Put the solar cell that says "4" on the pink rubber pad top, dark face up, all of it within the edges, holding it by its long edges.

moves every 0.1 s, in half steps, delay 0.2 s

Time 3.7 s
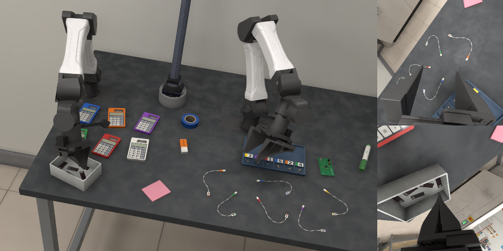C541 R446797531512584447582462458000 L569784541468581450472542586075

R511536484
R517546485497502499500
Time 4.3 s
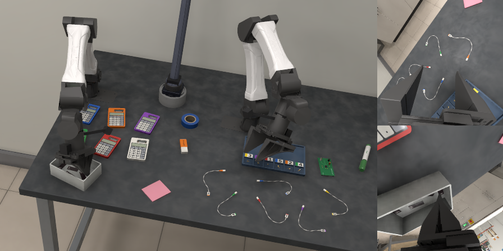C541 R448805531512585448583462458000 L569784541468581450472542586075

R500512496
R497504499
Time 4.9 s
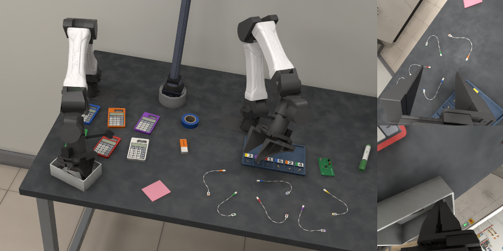C541 R449807530513584447582461458000 L569784541468581450472542586075

R496506524504500502500
R487506522504498502513
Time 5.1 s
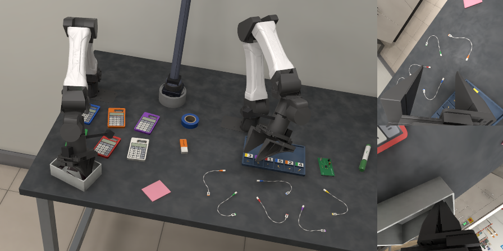C541 R449807531513583446582460459000 L569784541468581450472542586075

R484506519
R483508522507496503511
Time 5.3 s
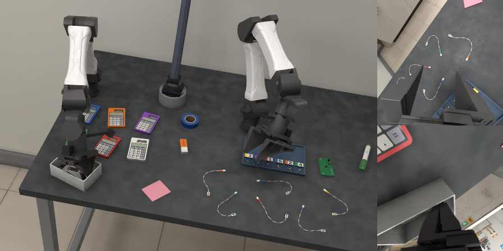C541 R449807532513583446582461458000 L569784541468581450472542586075

R486510523
R487510524509496504505
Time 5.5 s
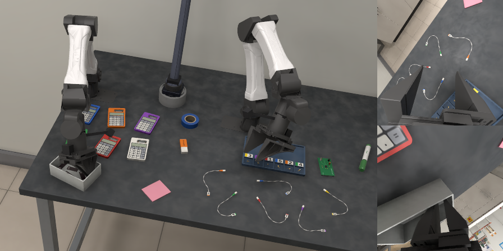C541 R449806532513582445582459459017 L569784541468581450472542586075

R489510528512498504500
R489512532515498505500
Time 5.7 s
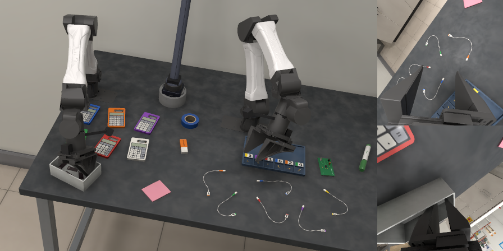C541 R448806532514582445582459460022 L569784541468581450472542586075

R490500529
R490490527516498507500
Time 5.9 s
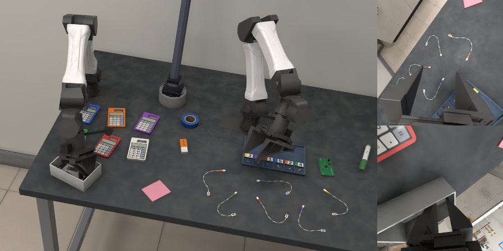C541 R448806533514582445582459460022 L569784541468581450472542586075

R489486521521498511500
R488484512526498512500
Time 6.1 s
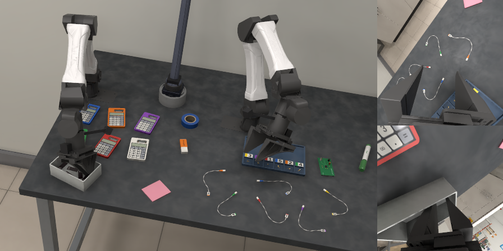C541 R448806534514583447582460459022 L569784541468581450472542586075

R489488509536496513500
R491496517548494513500
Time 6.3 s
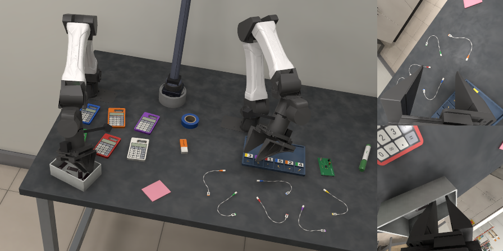C541 R447804534513585449583462458022 L569784541468581450472542586075

R493498527556492515500
R493498539562492514500
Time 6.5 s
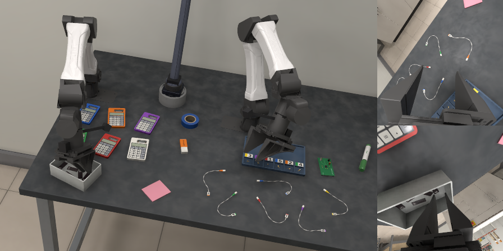C541 R447802532511588453584466457022 L569784541468581450472542586075

R492500549565492515500
R490502557564492513500
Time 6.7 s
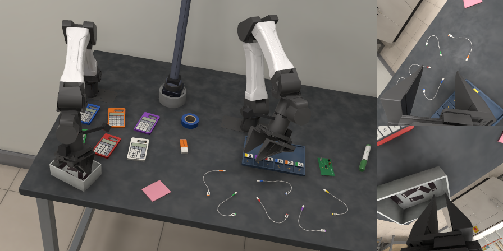C541 R447801530509592461585472455022 L569784541468581450472542586075

R491504559558492512500
R492502554548494511500
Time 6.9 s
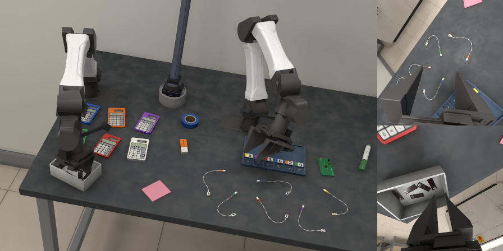C541 R447800529507596472586480454022 L569784541468581450472542586075

R493502544537494508500
R495502531
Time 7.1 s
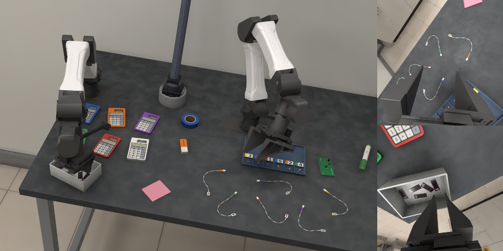C541 R447801531505598483587487453022 L569784541468581450472542586075

R494502522
hold
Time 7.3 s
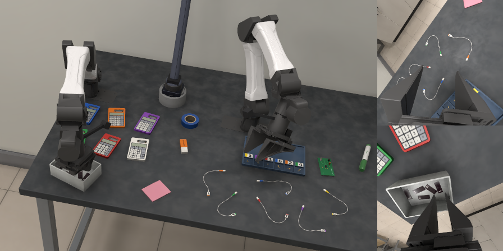C541 R446801533504599490588492453022 L569784541468581450472542586075

hold
hold
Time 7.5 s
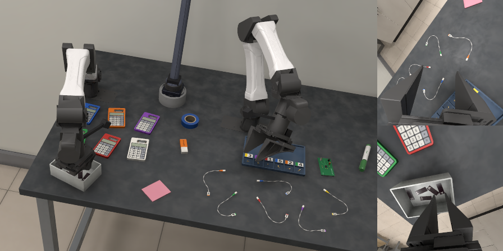C541 R446801534503600494588494453022 L569784541468581450472542586075

R502518496500502500500
R505536490497504502500
